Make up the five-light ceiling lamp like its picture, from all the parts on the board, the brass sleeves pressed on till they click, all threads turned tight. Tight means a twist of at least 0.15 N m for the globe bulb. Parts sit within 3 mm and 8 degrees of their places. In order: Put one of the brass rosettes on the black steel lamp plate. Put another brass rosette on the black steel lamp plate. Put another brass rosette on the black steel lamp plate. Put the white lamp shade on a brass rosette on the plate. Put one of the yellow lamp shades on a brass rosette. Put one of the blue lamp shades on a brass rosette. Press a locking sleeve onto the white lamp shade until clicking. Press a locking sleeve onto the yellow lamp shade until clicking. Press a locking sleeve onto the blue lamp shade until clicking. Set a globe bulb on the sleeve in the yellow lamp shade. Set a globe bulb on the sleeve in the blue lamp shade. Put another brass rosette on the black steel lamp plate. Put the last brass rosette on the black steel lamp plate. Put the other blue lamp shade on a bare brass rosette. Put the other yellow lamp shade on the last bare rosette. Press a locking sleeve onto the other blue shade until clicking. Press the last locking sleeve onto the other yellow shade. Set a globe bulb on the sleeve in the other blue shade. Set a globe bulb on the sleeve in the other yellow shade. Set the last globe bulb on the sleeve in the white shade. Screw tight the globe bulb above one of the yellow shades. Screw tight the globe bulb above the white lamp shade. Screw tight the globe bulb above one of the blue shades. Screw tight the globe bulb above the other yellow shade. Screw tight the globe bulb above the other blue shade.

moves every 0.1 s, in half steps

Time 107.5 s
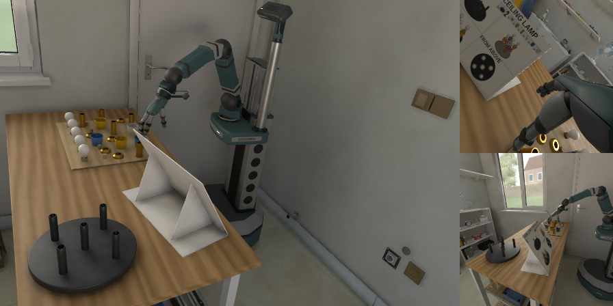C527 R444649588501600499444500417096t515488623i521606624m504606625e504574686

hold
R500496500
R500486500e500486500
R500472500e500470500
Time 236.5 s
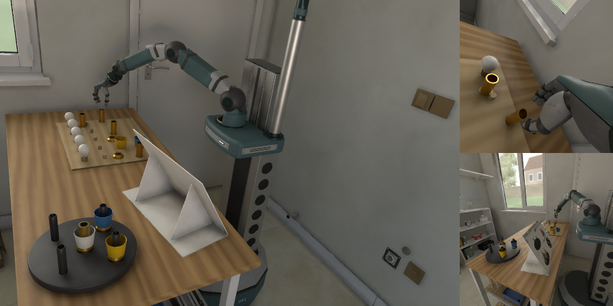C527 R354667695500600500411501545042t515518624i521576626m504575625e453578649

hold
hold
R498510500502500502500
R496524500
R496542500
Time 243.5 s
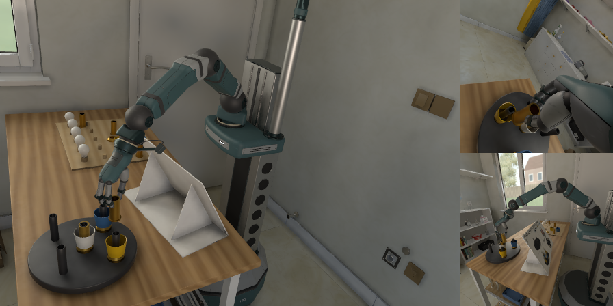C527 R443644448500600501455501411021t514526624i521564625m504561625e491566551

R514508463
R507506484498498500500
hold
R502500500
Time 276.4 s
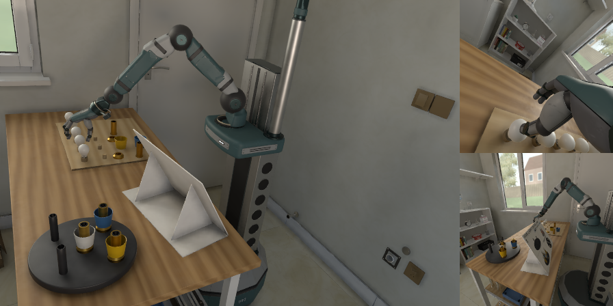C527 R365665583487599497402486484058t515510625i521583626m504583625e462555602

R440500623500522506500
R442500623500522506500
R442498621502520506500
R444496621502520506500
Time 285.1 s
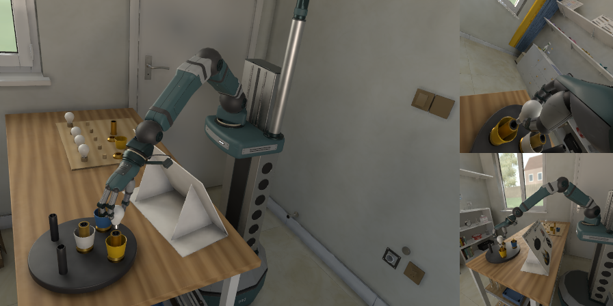C527 R446650444491598481458479412036t515520624i521571626m504571625e493564552

R498532498
R500526500
R500522500
R500520502
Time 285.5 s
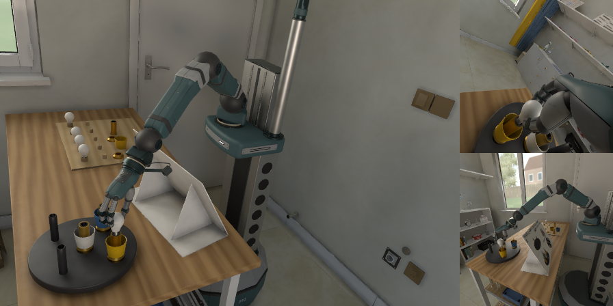C527 R446656443491598481458479412036t515520624i521571626m504571625e492567550

hold
R500504500
hold
R500504498500500500500
hold
Rt500511498i500493498m501498499
Rt500504500i500498500m500499500
Rt500499500i500501500m500501500
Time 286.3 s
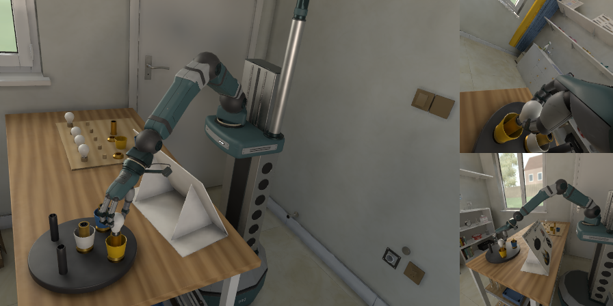C527 R446656444491598481458479412038t515518625i521571626m504570625e492567550

Rt500497500i500504500m500504500
R500504500t500496500i500505500m500506500
Rt501490499i500514499m500513500
Rt501494500i500510500m500510501
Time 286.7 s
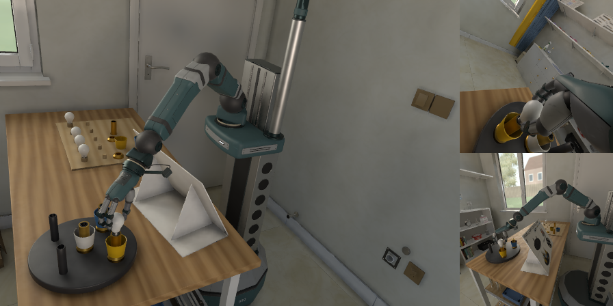C527 R446657444491598481458479412054t515511624i521580625m504580625e492567549

Rm500506500
hold
Rt500501500
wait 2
R500496500
R500486500
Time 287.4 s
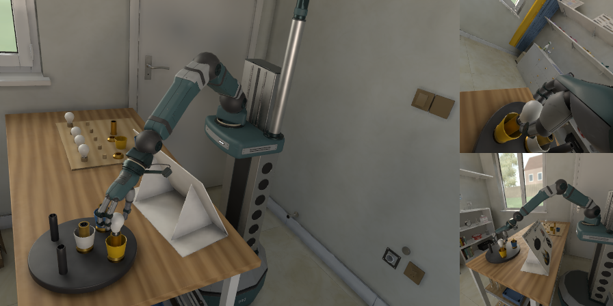C527 R446656444491598481458479412058t515510624i521584625m504583625e492567550

R498472502
R493456510500502500500
R485448523500504500500
R463464550500508500500
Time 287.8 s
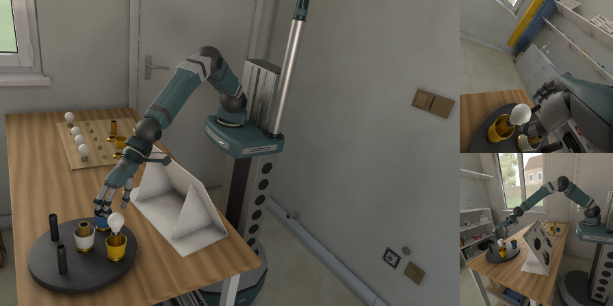C527 R443647447490598481456478413058t515510624i521584625m504583625e493562553

R444488577500514500500
R433504593500516498500
R431508601502518498500
R428510608502520500500
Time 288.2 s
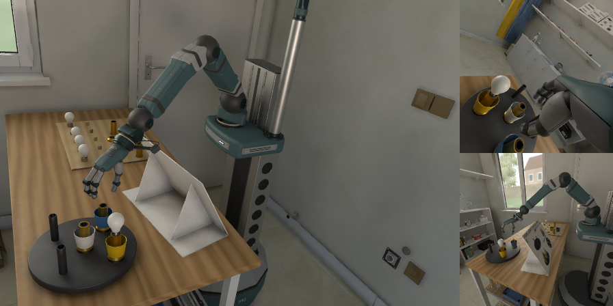C527 R429648467489598482445479419058t515510624i521584625m504583625e489555562

R426512612500520500500
R426512614500522500500
R428512616502522500500
R428512618502522500500
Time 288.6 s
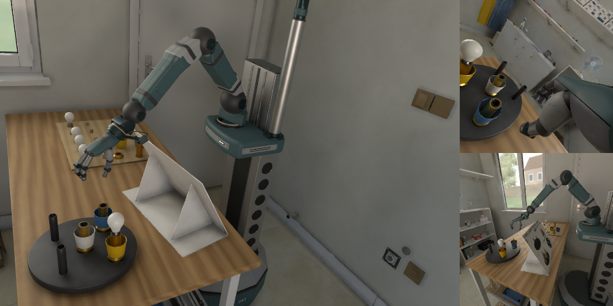C527 R414650491486598484433479429058t515510624i521584625m504583625e485550571

R428512618502522500500
R428514618502524500500
R428512618502524500500
R430510619500524500500
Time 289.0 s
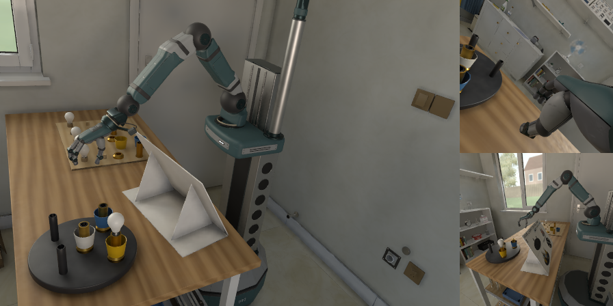C527 R399653515484598487422479441058t515510624i521584625m504583625e480548580

R432512621500524500500
R432512623502524500500
R432512623502524500500
R434512621500524500500
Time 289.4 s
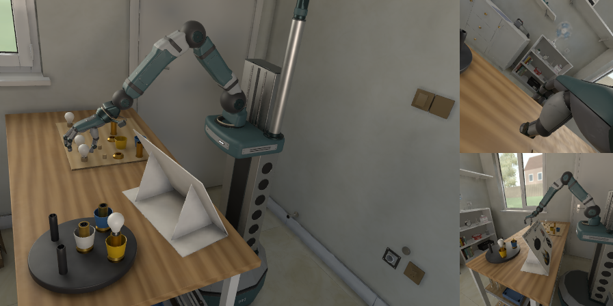C527 R385655540482598490412479457058t515510624i521584625m504583625e475548588

R434512621500524500500
R434510623502524500500
R436508625502524500500
R437510625500524502500
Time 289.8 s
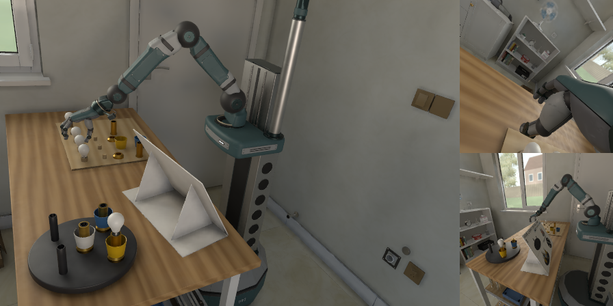C527 R371658565481598494406480473058t515510624i521584625m504583625e469550597

R437510625500524502500
R438508623500522500500
R437508625502522500500
R437508625502522500500
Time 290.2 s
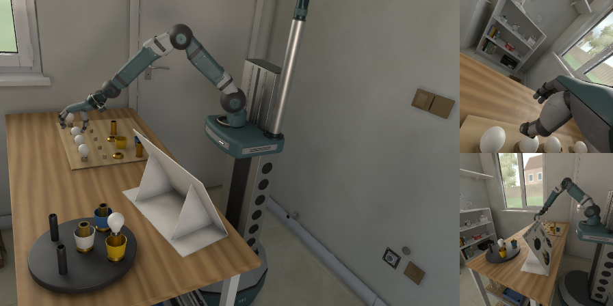C527 R358660591480598497403480489058t515510624i521584625m504583625e462555606

R439510625500522500500
R441510625500520502500
R441508625502520502500
R441508625502520500500
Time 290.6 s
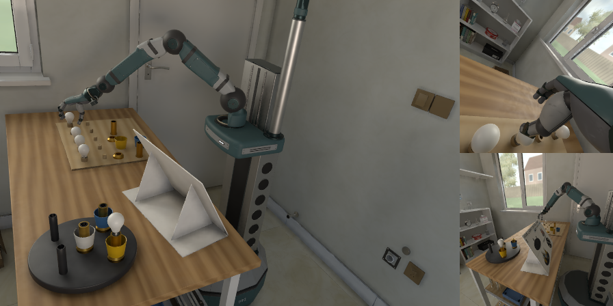C527 R345662617480598500402480504058t515510624i521584625m504583625e455562615

R441508625500518500500
R444508623500518502500
R446508621502516502500
R448508617502516502500
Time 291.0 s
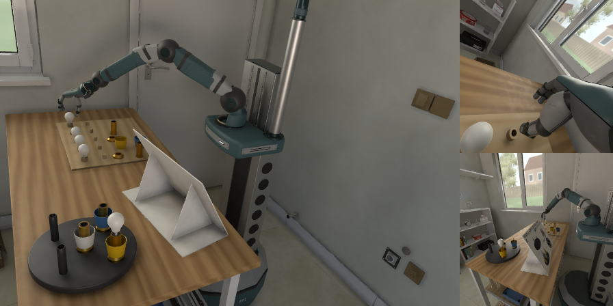C527 R332663642480598503403480516058t515510624i521584625m504583625e448574625

R452508610500514502500
R457510600500512502500
R462512586502510502500
R473514563502506502500
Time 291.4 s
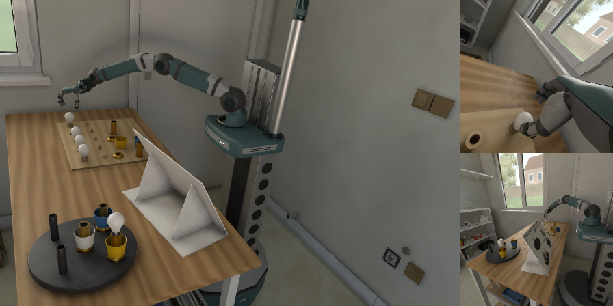C527 R323666662480598505405480525058t515510624i521584625m504583625e443590634

R484512537500504502500
R493506516
hold
hold
R500500500500500500500
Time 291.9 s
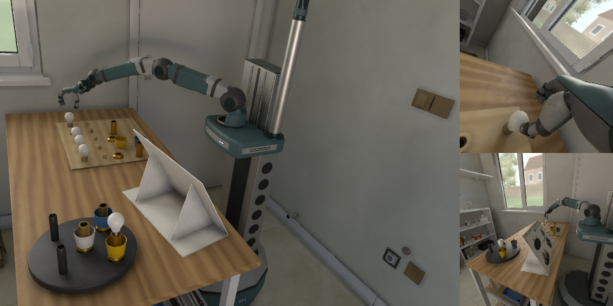C527 R322667665480598505406479526058t515510624i521584625m504583625e442596636

R500500500
hold
R500500500
R500512500
